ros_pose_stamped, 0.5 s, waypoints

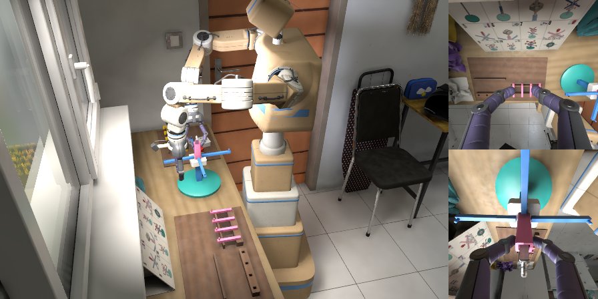R 359 55 231, -10 43 -90, -98 -20 1, 22, tips 0 -18 145, 0 21 146. L 407 418 350, 1 0 -100, 21 -98 0, 27, tips 0 22 146, 0 -22 147. Base. Camera 292 1483 1177, -3 -82 -57, -100 4 -1
right_pose: {position: {x: 0.3588, y: 0.0550, z: 0.2311}, orientation: {x: -0.753, y: 0.618, z: 0.180, w: 0.137}}
right_gripper: {position: 0.0223}
right_thumb: {thumb_x: 0.0000, thumb_y: -0.0184, thumb_z: 0.1455}
right_index: {index_x: 0.0000, index_y: 0.0206, index_z: 0.1460}
left_pose: {position: {x: 0.4068, y: 0.4184, z: 0.3502}, orientation: {x: 0.995, y: 0.104, z: 0.003, w: 0.001}}
left_gripper: {position: 0.0268}
left_thumb: {thumb_x: 0.0000, thumb_y: 0.0219, thumb_z: 0.1457}
left_index: {index_x: 0.0000, index_y: -0.0215, index_z: 0.1468}
base: {forward: 0.0000, left: 0.0000, turn_left: 0.000}

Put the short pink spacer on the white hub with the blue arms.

right_pose: {position: {x: 0.3595, y: 0.0541, z: 0.2306}, orientation: {x: -0.754, y: 0.618, z: 0.178, w: 0.136}}
right_gripper: {position: 0.0341}
right_thumb: {thumb_x: 0.0000, thumb_y: -0.0268, thumb_z: 0.1458}
right_index: {index_x: 0.0000, index_y: 0.0283, index_z: 0.1463}
left_pose: {position: {x: 0.4072, y: 0.4184, z: 0.3499}, orientation: {x: 0.995, y: 0.104, z: 0.003, w: 0.000}}
left_gripper: {position: 0.0275}
left_thumb: {thumb_x: 0.0000, thumb_y: 0.0220, thumb_z: 0.1457}
left_index: {index_x: 0.0000, index_y: -0.0216, index_z: 0.1468}
base: {forward: 0.0000, left: 0.0001, turn_left: 0.000}
